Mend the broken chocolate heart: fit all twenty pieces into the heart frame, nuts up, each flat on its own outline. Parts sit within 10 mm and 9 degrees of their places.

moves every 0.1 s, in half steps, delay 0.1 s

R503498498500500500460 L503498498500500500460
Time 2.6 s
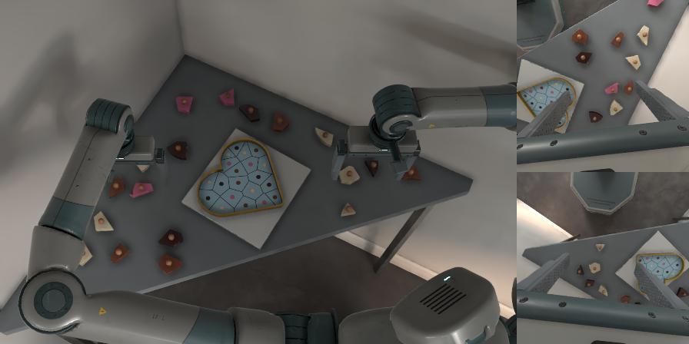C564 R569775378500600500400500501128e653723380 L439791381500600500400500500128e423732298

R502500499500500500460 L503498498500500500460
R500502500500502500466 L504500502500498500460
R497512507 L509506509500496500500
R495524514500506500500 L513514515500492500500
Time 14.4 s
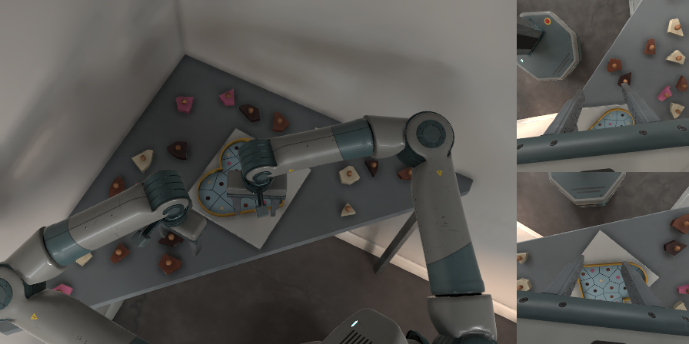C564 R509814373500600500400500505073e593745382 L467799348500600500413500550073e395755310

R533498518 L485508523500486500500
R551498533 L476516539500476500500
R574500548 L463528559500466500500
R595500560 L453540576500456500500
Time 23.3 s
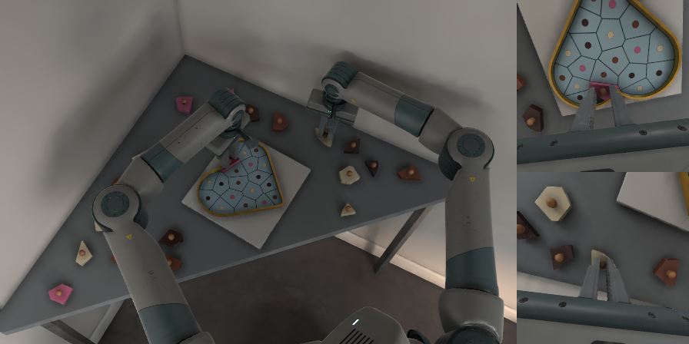C564 R560842442500600500406500535013e624767385 L492839420500600500441500419026e437773354

R495454496500502500500 L497458492
R490446493500504500500 L488464487
R478448486500510500500 L470476472
R462454481500518500500 L451486456500498500540
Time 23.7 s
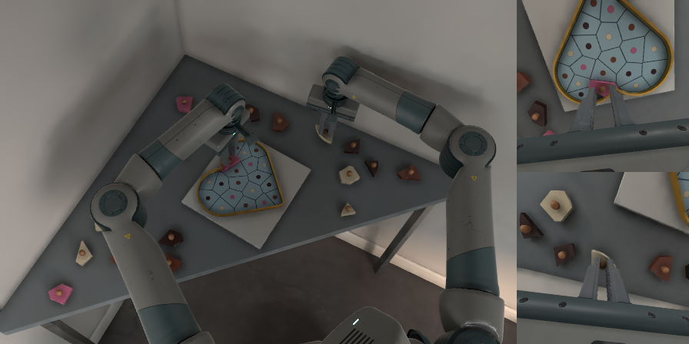C564 R559836441500600500407500536013e623764385 L491833419500600500441500419026e437770353

R443464472500528500500 L426492435500498500540e421500448
R427472464500536500500 L408494416500496500540e405498430
R416480459500542500500 L391496404500496500540
R410488457500544500500 L385498395499496498540
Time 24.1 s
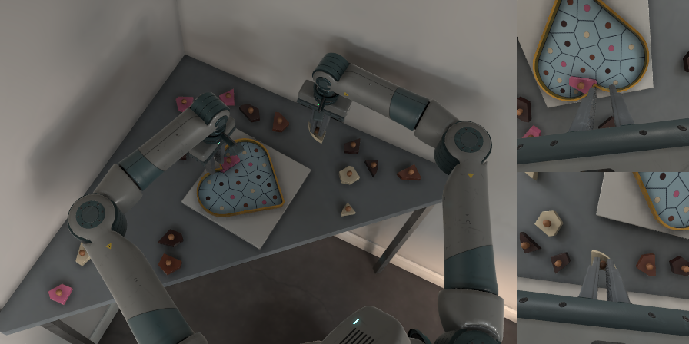C564 R551830438500600500412500548013e618760385 L480831410500600501442500419028e424769345

R407490456500546500500 L382496395497496500515
R406496455498546501500e427494501 L381496393
R408498455498546501500e426496499 L381498393498496501500
R408500455501546502500e424496498 L381498393
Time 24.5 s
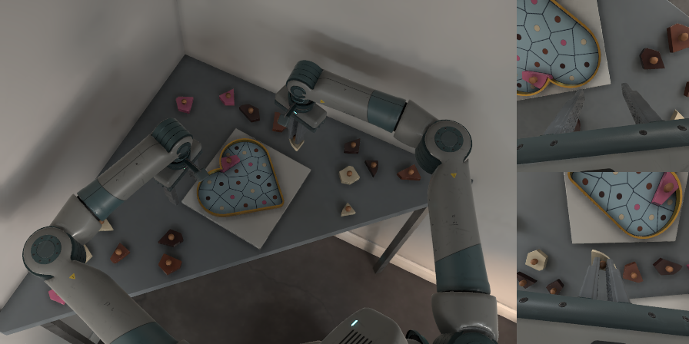C564 R535828431500600500428500570013e607759386 L460831393500600500444500417074e406770328

R408500455501546502500e420498496 L383498392498496501500
R407498456501546502500 L381498393
R407496456500546500500 L381496393498496501500
R408498455500546500500 L383498392
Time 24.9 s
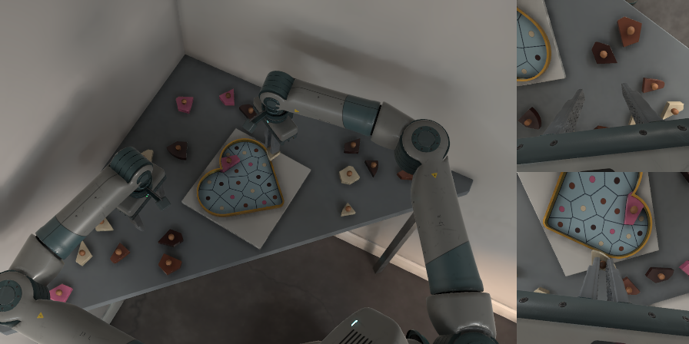C564 R519828424500600500450500586013e595758385 L440831375500600501445500416074e392770305

R408498455501546502500 L383498392498496501500
R410498457501546502500 L383498392
R410498457501546502500 L384496394500496500500
R408498458501546502500 L384496394500496500500
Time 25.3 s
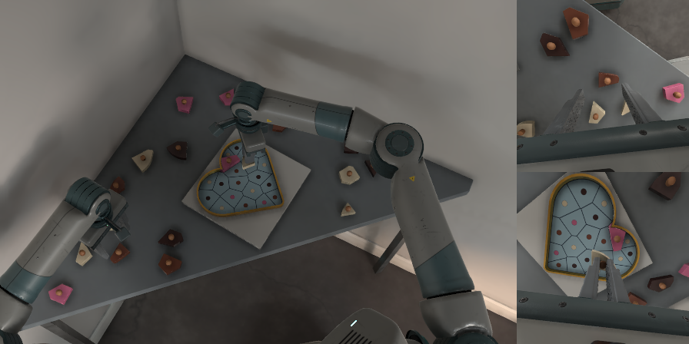C564 R503828416500600500475500597013e581758382 L419832357500600500447500415074e383771281

R411500458501546502500 L386500397
R416502459501544502500 L393502402498496501500
R428506465500536500500 L408506416
R442506470498528501500 L426508432
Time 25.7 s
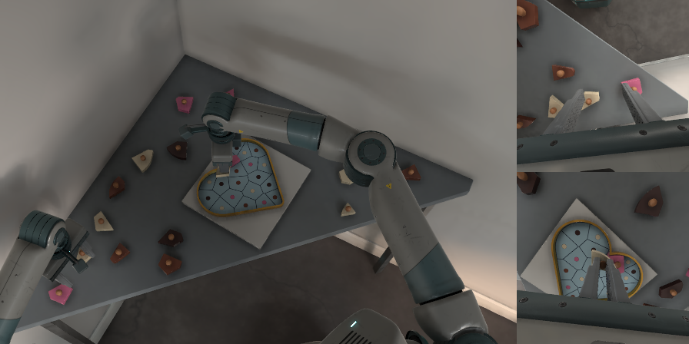C564 R487829410500600500502500600013e567758378 L400832340500600501449501414074e381771257

R460506479498520501500 L449508453498498501500
R478502486501512502500 L469506471
R491500494501506502500
hold
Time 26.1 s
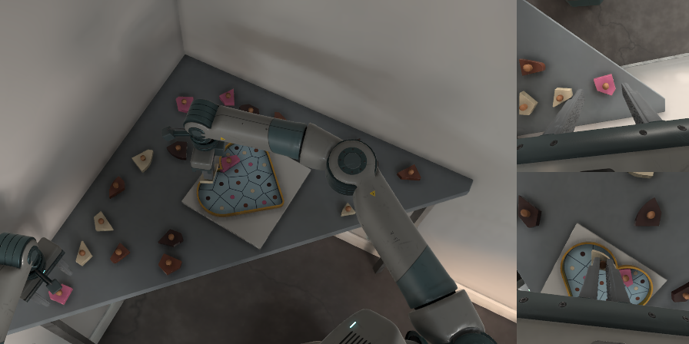C564 R479830406500600500515500599013e558759374 L389834331500600500450500414074e382771246

hold
R502498496
hold
hold
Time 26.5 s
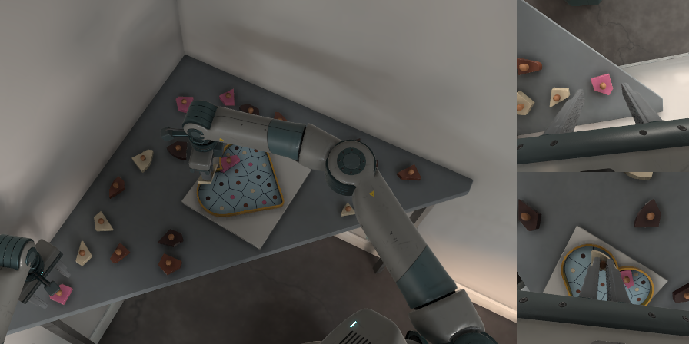C564 R478830406499600500516500599013e558759374 L388834330500600500450500414074e382771246

R505512496 L504510495500500500460
R508526497 L505526494500500500460
R506536495 L505536494500500500468
R505534496 L505538496
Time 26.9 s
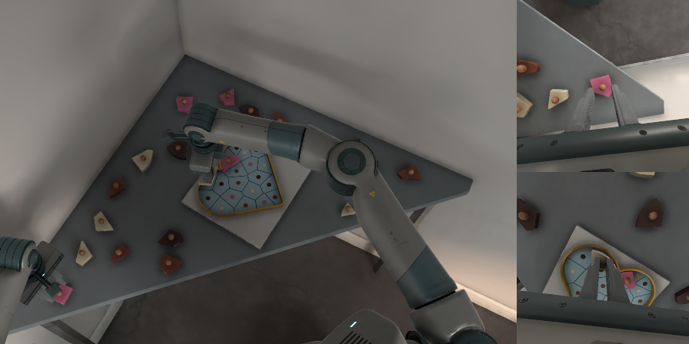C564 R478833406499600500516500599013e558760374 L388836330500600500450500414024e382771245

R502526499 L503528498
R500520500500500500500 L503520498
R500516500
R500510500 L502502499501500502486
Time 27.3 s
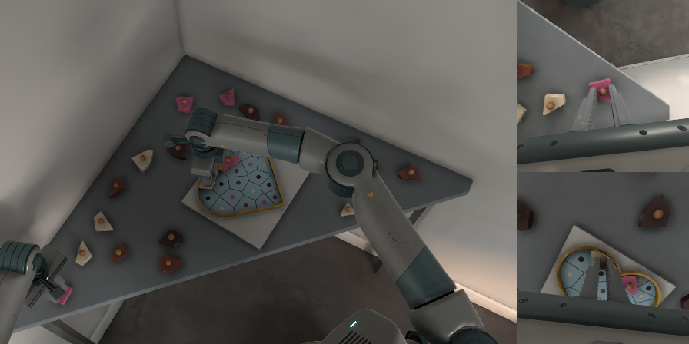C564 R478838406500600500516500599013e558764375 L389842330500600499450500414024e382771245

R502506499
R502500499500500500512 L502498499500500500496
hold
R503498498
